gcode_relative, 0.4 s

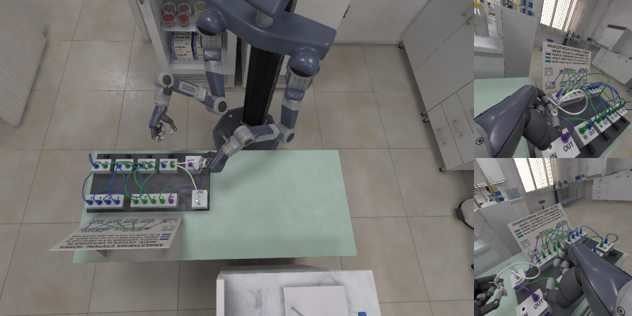R 541 -168 996, 30 68 -66, 92 -40 0, 14, tips 17 27 106, 17 67 108, 7 44 75, -10 40 66, -21 39 59. L 564 -9 928, 26 -75 -60, -94 -33 0, 3, tips 20 -33 107, 18 -58 107, 7 -45 63, -10 -43 56, -22 -42 51. Base. Camera 831 268 1963, -33 -13 -93, -46 89 4

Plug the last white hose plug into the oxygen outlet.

T1 G91 G1 X-32.5 Y-58.1 Z5.1 A1.1 B-0.7 C7.1 S13.9
T2 G91 G1 X-19.4 Y-24.5 Z-57.4 A0.4 B-0.2 C-0.3 S0.0
